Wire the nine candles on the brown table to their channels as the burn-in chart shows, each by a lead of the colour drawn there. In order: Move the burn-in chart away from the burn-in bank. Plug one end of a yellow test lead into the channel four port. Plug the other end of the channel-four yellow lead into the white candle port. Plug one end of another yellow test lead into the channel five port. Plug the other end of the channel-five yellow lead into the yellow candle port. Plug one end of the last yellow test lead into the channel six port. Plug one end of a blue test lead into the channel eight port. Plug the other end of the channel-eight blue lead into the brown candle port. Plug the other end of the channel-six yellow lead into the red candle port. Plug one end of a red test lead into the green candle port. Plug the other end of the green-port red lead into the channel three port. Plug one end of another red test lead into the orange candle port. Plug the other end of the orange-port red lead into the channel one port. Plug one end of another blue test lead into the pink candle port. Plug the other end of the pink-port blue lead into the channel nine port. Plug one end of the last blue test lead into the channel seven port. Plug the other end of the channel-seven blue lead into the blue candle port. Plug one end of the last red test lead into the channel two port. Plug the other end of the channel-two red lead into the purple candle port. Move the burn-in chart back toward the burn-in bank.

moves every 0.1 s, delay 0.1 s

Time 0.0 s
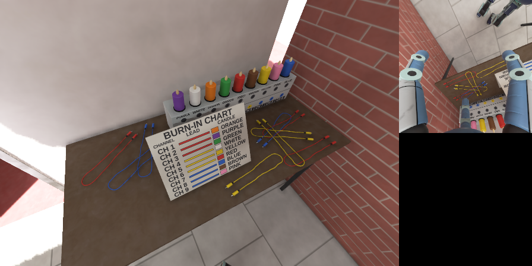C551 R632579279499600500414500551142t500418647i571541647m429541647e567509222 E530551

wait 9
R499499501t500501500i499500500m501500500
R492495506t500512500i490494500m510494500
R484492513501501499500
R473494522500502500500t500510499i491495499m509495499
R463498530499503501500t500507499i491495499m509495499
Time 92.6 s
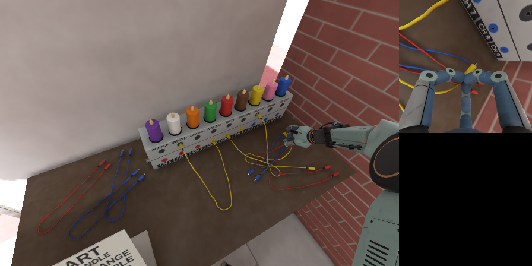C551 R614658368487580559576470558000t500490633i505502631m492506634e590555273 E530551

R474468479502496501500
R461478479503494501500t500515488i484491485m519488481
R451490485503493501500t500514490i485492487m518488483
R448503494503493502500t500515488i484491485m520487481
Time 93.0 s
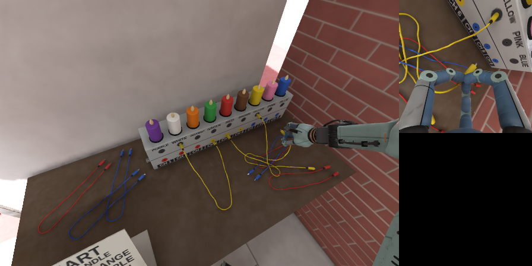C551 R601646360482577561572468561000t500490633i505502631m492506634e584540265 E530551

R448512504503494502500t500514490i485492487m518488483
R450519512502494501500t500513490i486492488m517489484
R454524519502495501500
R460527523502497501500
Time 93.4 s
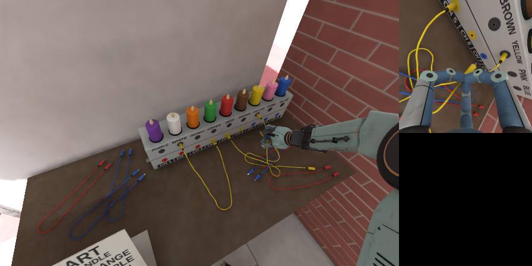C551 R579652363476575562567467566000t500490633i505502631m492506634e577539268 E530551

R469528524501498501500t500515489i484491486m519488482
R478526522t500516487i482490483m521487479
R487520517t500518485i480489481m523486476
R493514511501500500500i480489480
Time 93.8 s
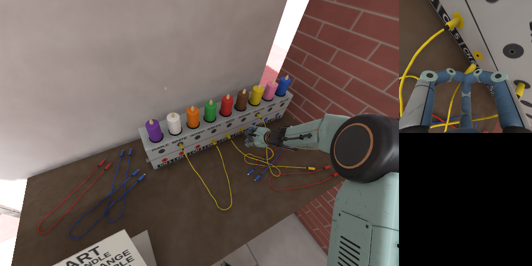C551 R566663372474574562566467568000t500491633i505502631m493506634e572549277 E530551

R497507505i480489481
Rt500514489i484491486m518488482
Rt500513490i485492488m518488484
hold
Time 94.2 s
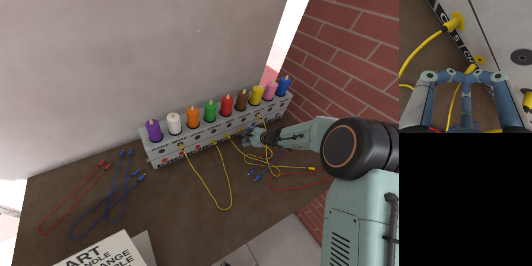C551 R565666374474573563566466567000t500491633i505503631m493506634e571553280 E530551

Rm518488483
R500500502501501500500
R499500506502503500500
R498500507
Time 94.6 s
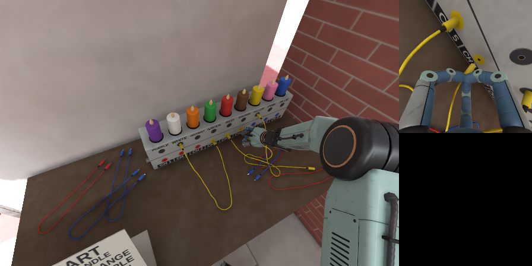C551 R565666375474573564566466566000t500491634i505502632m493506634e571553280 E530551

R497500506
R497500505500501500500
R497500505
R497500506
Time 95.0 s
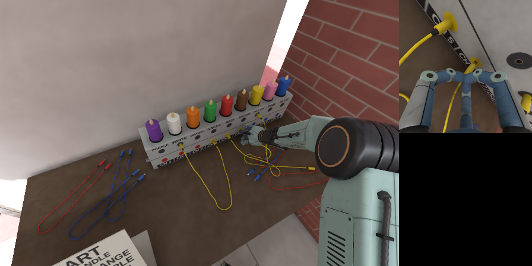C551 R564666378476572565568465565000t500491634i505502632m493506634e570555281 E530551

R496500507t500515489i484491486m519488482
R496500509t500516487i482490483m521486479
R495499510t500518485i481489481m522486476
R495499509i480489480m523485475
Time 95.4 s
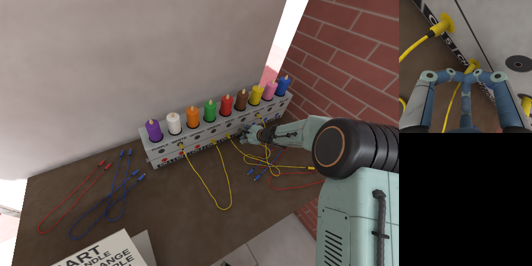C551 R563666380476573564568465565000t500490634i504502631m492506634e569556282 E530551

R496500507
R498500504
R499501501
R500501499
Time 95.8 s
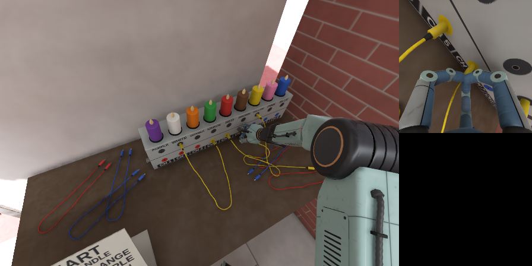C551 R563666380476572565568465565000t500490634i504502631m492506634e569556282 E530551

R501500498
R501500498
Rt500515488i483491485m520487481
Rm520487480
